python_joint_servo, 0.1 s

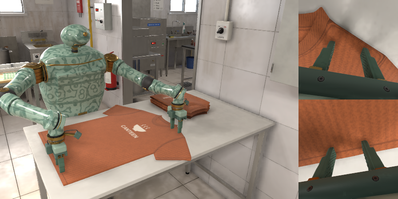R joints 98 41 -92 71 -123 99 -85, 622 -304 16, 0 0 -100, 100 -9 0, 51. L joints 82 24 -45 46 93 -123 -42, 673 319 19, 0 -1 -100, 100 -8 1, 51. Torso joints 215. Base. Camera 1527 -550 652, -73 58 -36, 62 79 2
right.servo_j([1.703, 0.708, -1.607, 1.232, -2.149, 1.735, -1.487])
right.gripper.move(0.051)
left.servo_j([1.423, 0.423, -0.778, 0.810, 1.624, -2.138, -0.727])
left.gripper.move(0.051)
torso.move(0.215)
base.move(0.000, 0.000, 0.000)

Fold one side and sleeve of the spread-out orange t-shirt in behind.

right.servo_j([1.698, 0.703, -1.611, 1.229, -2.155, 1.730, -1.482])
right.gripper.move(0.047)
left.servo_j([1.418, 0.421, -0.779, 0.808, 1.616, -2.127, -0.732])
